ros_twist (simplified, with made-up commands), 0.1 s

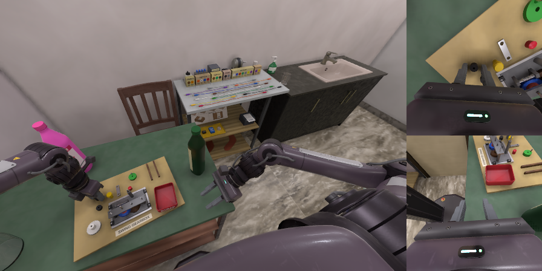R 321 -131 91, 1 76 -64, 100 -1 0, 40. L 529 266 30, 0 0 -100, -56 -83 0, 32. Base. Camera 128 -32 669, 62 -27 -73, -40 -92 0

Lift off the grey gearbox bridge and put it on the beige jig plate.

right_twist: {linear: {x: 0.000, y: 0.000, z: 0.000}, angular: {x: 0.00, y: 0.00, z: 0.00}}
right_gripper: {position: 0.040}
left_twist: {linear: {x: -0.033, y: -0.038, z: 0.163}, angular: {x: 0.00, y: 0.01, z: -0.35}}
left_gripper: {position: 0.040}
cmd_vel: {linear: {x: 0.000, y: 0.000}, angular: {z: 0.00}}
